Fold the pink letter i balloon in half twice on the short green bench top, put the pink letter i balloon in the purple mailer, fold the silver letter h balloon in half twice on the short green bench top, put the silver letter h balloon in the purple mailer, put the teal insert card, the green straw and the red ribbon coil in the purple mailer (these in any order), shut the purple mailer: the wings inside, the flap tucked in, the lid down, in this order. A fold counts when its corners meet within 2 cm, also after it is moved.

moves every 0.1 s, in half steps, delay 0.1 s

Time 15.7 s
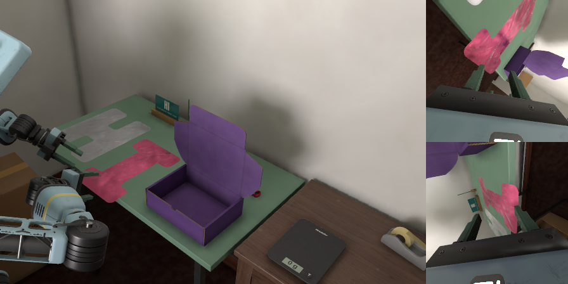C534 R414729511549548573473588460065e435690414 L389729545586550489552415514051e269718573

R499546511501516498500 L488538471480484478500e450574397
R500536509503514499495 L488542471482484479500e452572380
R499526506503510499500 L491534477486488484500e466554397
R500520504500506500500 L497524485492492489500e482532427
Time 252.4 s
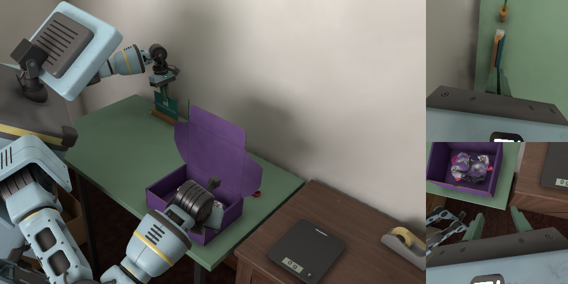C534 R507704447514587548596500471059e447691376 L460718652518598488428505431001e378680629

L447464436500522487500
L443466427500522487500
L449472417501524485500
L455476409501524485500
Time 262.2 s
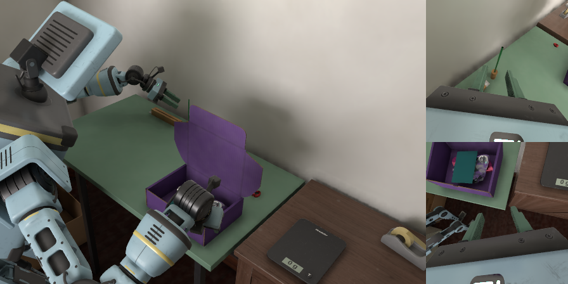C534 R507704447514587548596500471059e447691376 L478715633584554492490500400034e357705627

L559550495500500500494
L557544494
L546532495500498500497
L531522496
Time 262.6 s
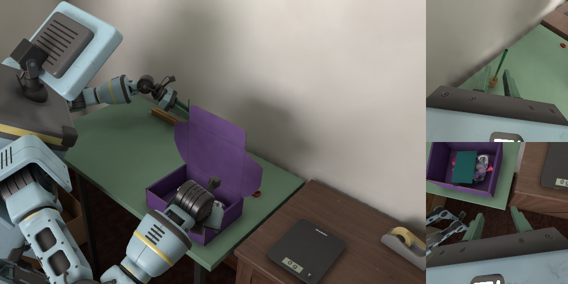C534 R507704447514587548596500471059e447691376 L490724632584554492490500400025e368709622

L520516497500500500500
L509506500
hold
L500500500
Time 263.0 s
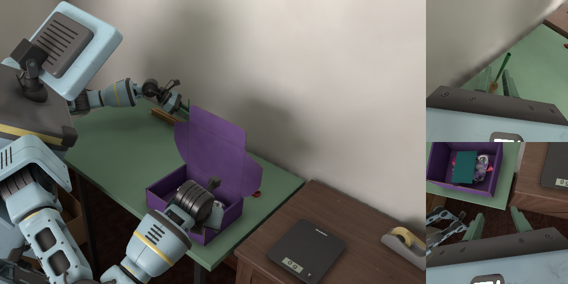C534 R507704447514587548596500471059e447691376 L492726631584554492490500400025e371710621

L500500500500500500487
hold
hold
hold
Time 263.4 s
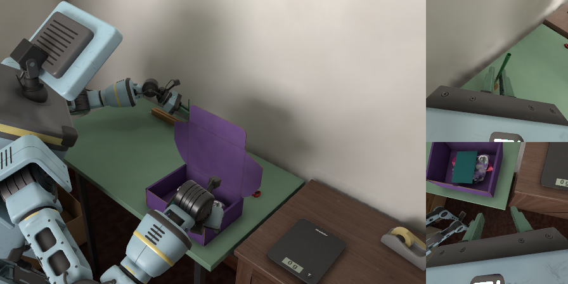C534 R507704447514587548596500471059e447691376 L492726631584554492490500400012e371710621

L500500500500500500495
hold
hold
hold
L500490500
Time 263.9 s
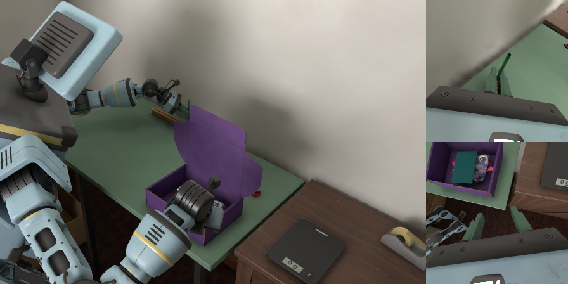C534 R507704447514587548596500471059e447691376 L492726631583554492490500400004e371710621

L500476500
L500460500
L500450500
L500444500
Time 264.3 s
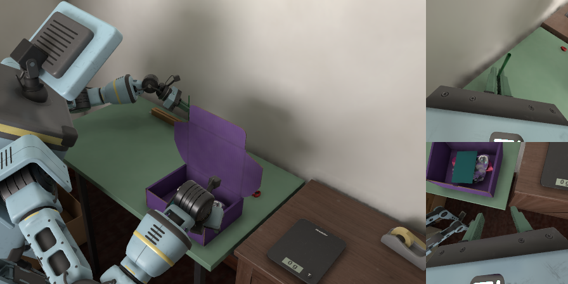C534 R507704447514587548596500471059e447691376 L492718631584554492490500400004e372707622

L494446495
L473458470503510508500
L450472440508518515500
L436482424510522519500
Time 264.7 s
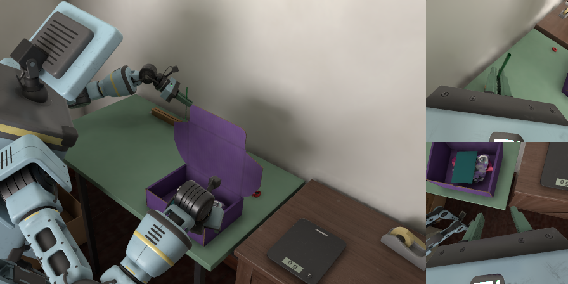C534 R507704447514587548596500471059e447691376 L485709623578561488482503402004e369702625

L431488417509524523500
L433492413509526523500
L435492408509528523500
L439492405510528523500
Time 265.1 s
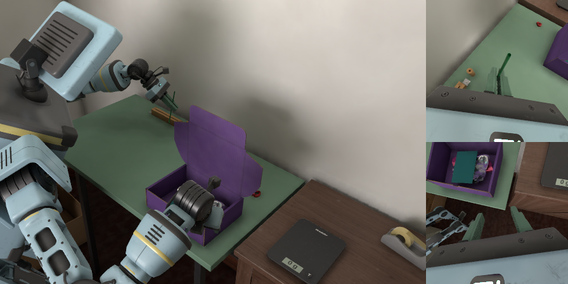C534 R507704447514587548596500471059e447691376 L470707604564574479463506407004e365699628

L442490404510526523500
L442490404509526523500
L442492404509526523500
L443492405509526523500
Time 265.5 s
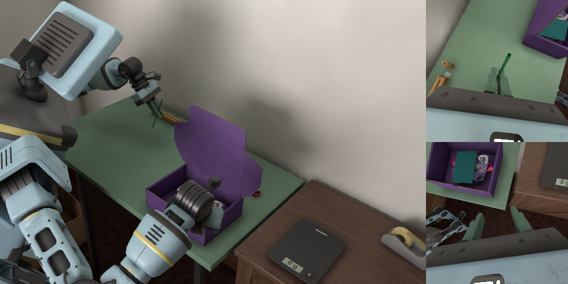C534 R507704447514587548596500471059e447691376 L459705586549584475447506415004e369696628

L443490402509526523500
L443490405509526523500
L446490413509524521500
L456492432507518517500e545476487
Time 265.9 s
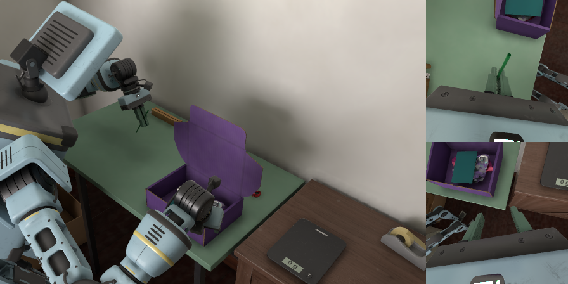C534 R507704447514587548596500471059e447691376 L446703566530592475432503427004e380693625

L470494453505514512500e529468497
L485496476e513478500
hold
L500500500499500502500
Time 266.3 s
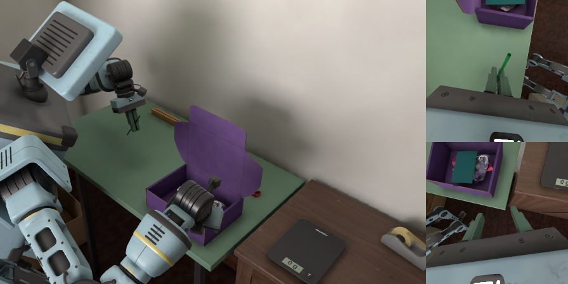C534 R507704447514587548596500471059e447691376 L442702560524594476428501431004e384689625

hold
hold
B500498501
B500495504
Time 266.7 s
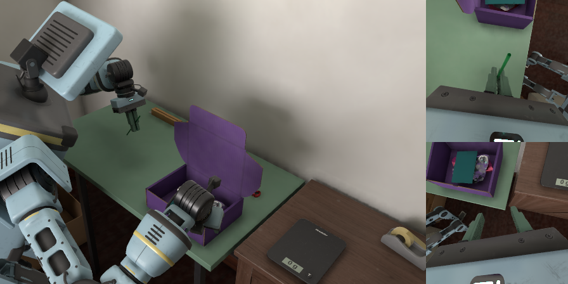C534 R507704447514587548596500472059e447691375 L442702560524594476428500431004e384689624

B500492507
B500489510
B501486512
B501483515
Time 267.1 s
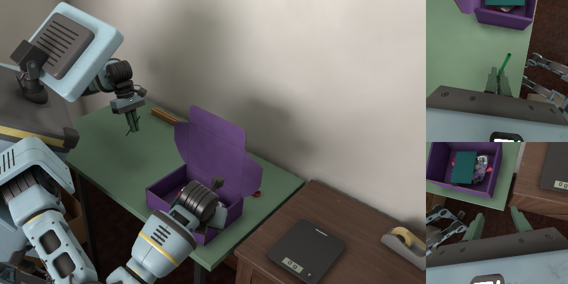C534 R510704447513587548597500474059e452691374 L442702558524594476430500429004e383689621

B501480517
B501477520
B502474522
B502472524
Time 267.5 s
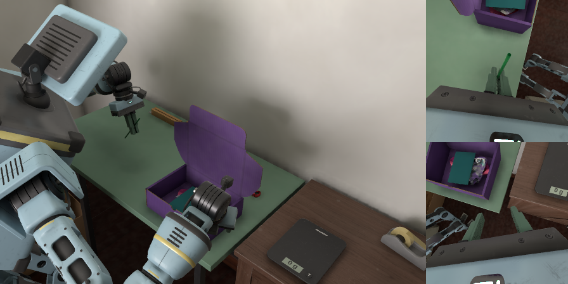C534 R516704448510587549598500480059e464691371 L442702554526594478434500425004e379689614

B502470526
B502468528
B502466529
B502465530
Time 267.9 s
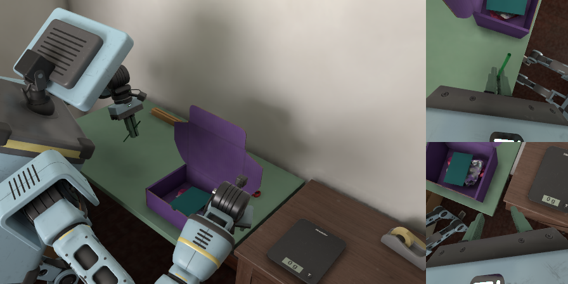C534 R526704449506587550599500488059e480691368 L443702549527594480440500420004e375689603

B503464532
B503463533
B503461533
B503461533
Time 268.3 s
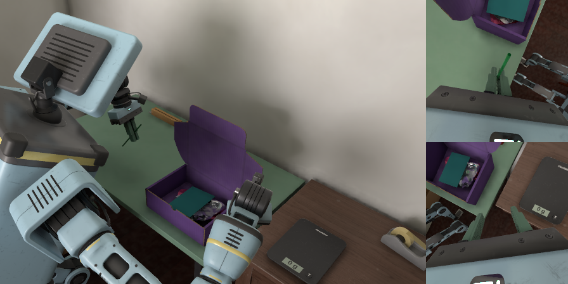C534 R537704452501587550600500498059e499691367 L444702543529594483449500414004e372689590

B503461533
B502461534
B502462533
B503463532
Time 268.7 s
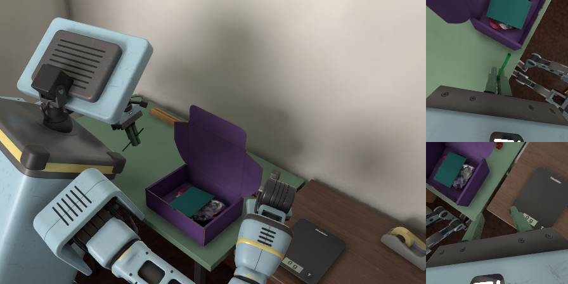C534 R548704455495587550600500509059e519691367 L447702537531594486458500409004e369689576

B503464532
B503464531
B502466530
B502468528
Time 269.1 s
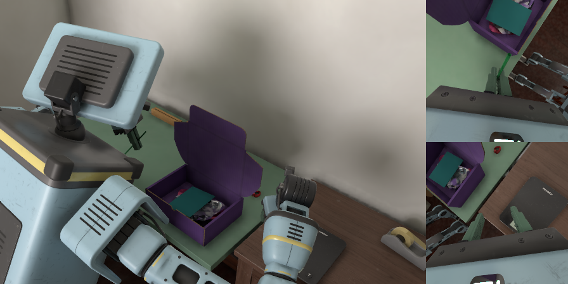C534 R558705460491587549598500518059e537691369 L449702531532594489467500406004e369689563

B502469526
B502471524
B501474523
B501477521
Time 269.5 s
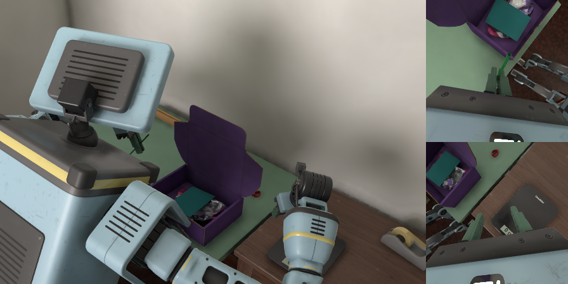C534 R567705465487587548596500526059e552691372 L452702526533594492475500403004e369689552

B501479518
B501482515
B501485513
B501488510
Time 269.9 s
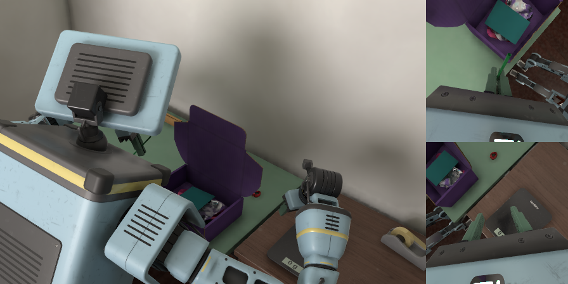C534 R571705468484587548595500531059e561691375 L454702524533594493479500402004e370689546

B501491508
B500495505
hold
hold
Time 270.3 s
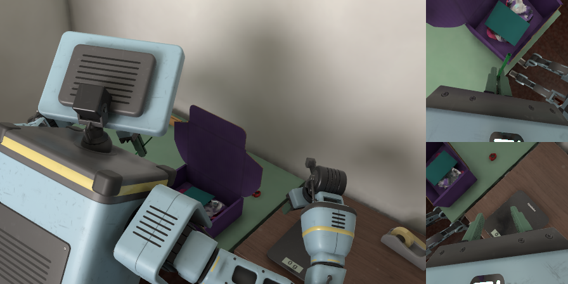C534 R572704468484587547595500532059e564691376 L454702524533594494480500402004e370689543

hold
hold
hold
hold
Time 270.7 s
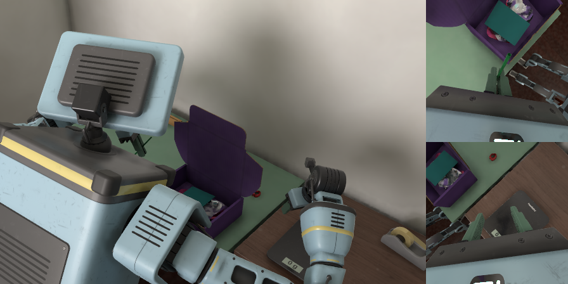C534 R572704468484587547595500532059e564691376 L454702524533594494480500402004e370689544

hold
R503506515500494500500
R509512534502486501500
R515522558502478501500
R518528575502472501500
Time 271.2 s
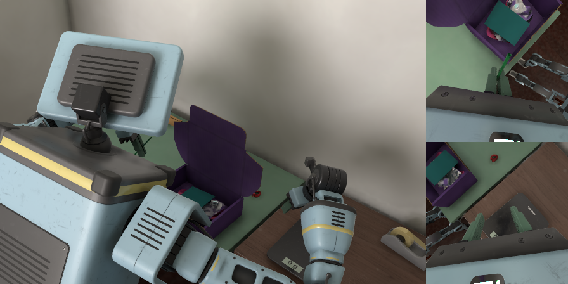C534 R574707475479586546591501541059e565695385 L454702524533594494480500402004e370689544

R521532585502468501500
R520532587504466502500
R516532585504466502500
R512532585503466499500
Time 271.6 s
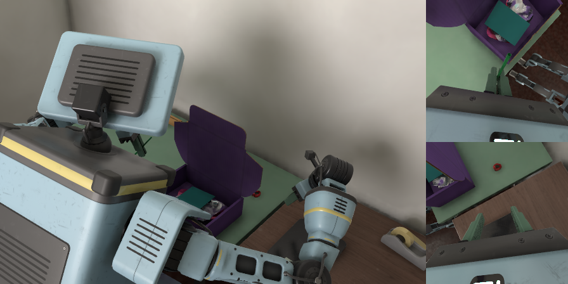C534 R577714492467585542580501560059e564698408 L454702524533594494480500402004e370689544

R499530585503472499500
R482528583503480499500
R463528580503490499500
R449526577
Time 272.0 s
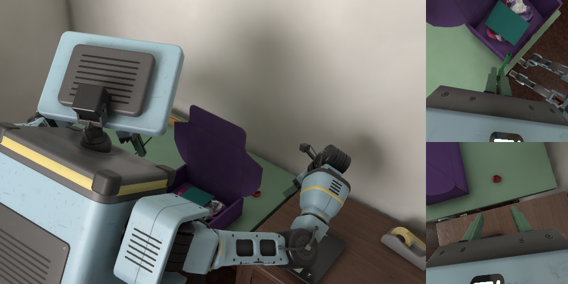C534 R576720510460584536567500574059e560695428 L454702524533594494480500402004e370689544

R442522571
R442520564500500500500
R452516549
R466510534
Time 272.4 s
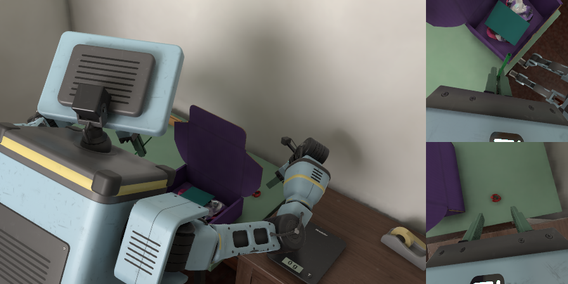C534 R562726526459584536567500575059e554697438 L454702524533594494480500402004e370689544

R485504517
hold
hold
hold
hold
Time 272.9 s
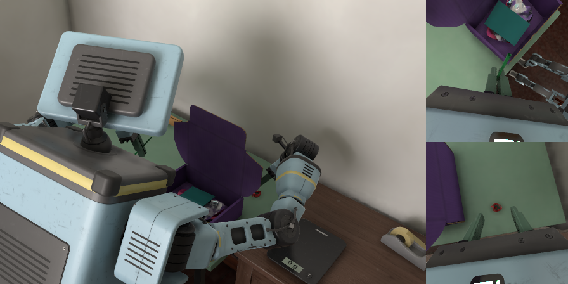C534 R560726528459584536567500575059e553697440 L454702524533594494480500402004e370689544

hold
R501500498
hold
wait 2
R491518504
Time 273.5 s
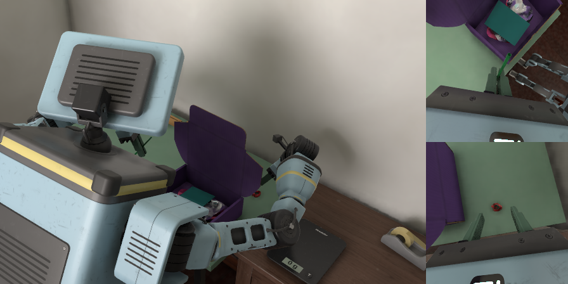C534 R560726528459584536567500575059e553697439 L454702524533594494480500402004e370689544

R482540509e485526503
R475562514
R471574517
R476566515
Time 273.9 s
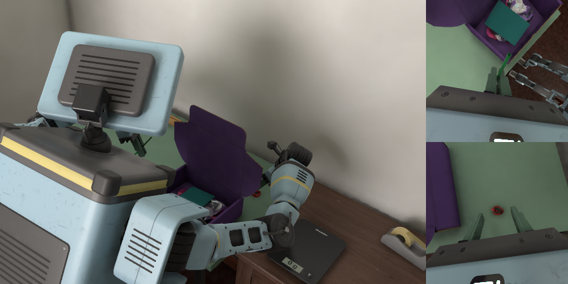C534 R555738531459584536567500574059e549703440 L454702524533594494480500402004e370689544

R484548510
R492530507
R495520504
R496510503
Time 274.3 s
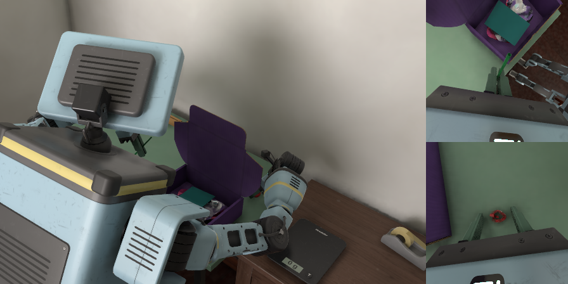C534 R553746533459584536567500574059e547706441 L454702524533594494480500402004e370689544

hold
R500500500
R500500500500500500497
R500500500
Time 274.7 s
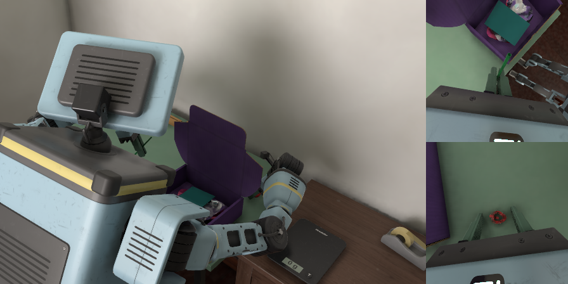C534 R553747533459584536567500574056e547706441 L454702524533594494480500402004e370689544

R500500500500500500497
hold
R500500500500500500497
hold
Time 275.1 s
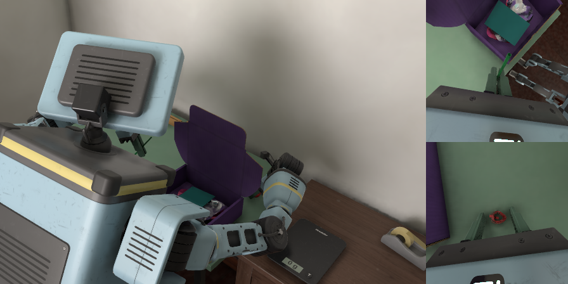C534 R553747533459584536567500574050e547706441 L454702524533594494480500402004e370689544

R500500500500500500497
hold
R500500500500500500497
hold
